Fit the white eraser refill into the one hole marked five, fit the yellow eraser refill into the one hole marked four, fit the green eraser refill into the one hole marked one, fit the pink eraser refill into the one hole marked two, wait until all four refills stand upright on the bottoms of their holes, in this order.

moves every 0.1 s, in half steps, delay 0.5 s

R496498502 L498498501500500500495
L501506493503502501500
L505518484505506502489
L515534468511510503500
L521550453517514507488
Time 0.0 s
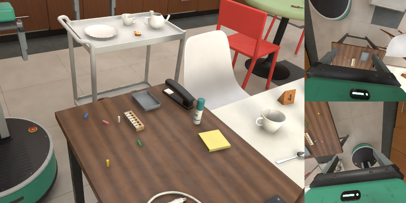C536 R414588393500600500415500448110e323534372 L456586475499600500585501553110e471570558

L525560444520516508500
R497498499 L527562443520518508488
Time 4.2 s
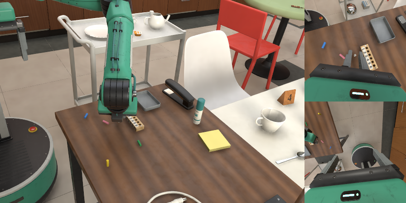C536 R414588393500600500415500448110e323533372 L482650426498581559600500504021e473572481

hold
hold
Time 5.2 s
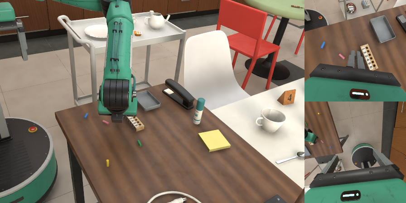C536 R414588393499600500415500448110e323533372 L482648426499581559600500503006e473572481

L541500492499558498500
L527510495499540498500
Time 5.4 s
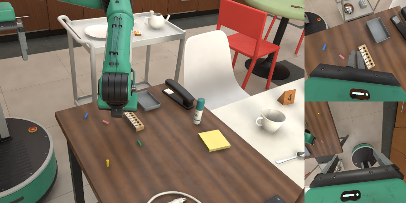C536 R414588393500600500415500448110e323533372 L485642425506581558599500489006e473568482

L513518498500520500500
L503518501
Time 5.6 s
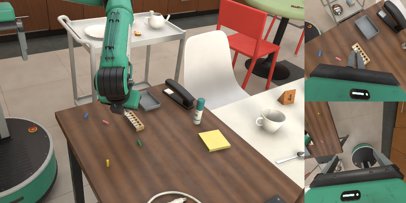C536 R414588393500600500415500448110e323534372 L489641425516581556596500472006e473566482

L500510500499502498500
L498502501
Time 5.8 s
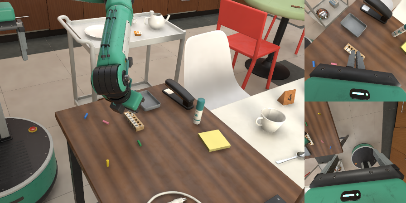C536 R414588393500600500415500448110e323533372 L496641424533581548582501443006e474563485

hold
hold
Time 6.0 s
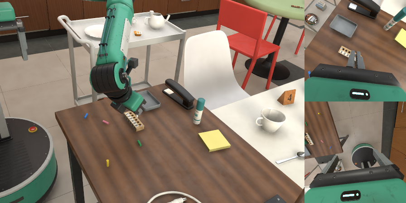C536 R414588393500600500415500448110e323533372 L499642423539581544575500434006e474563486

hold
L496500502
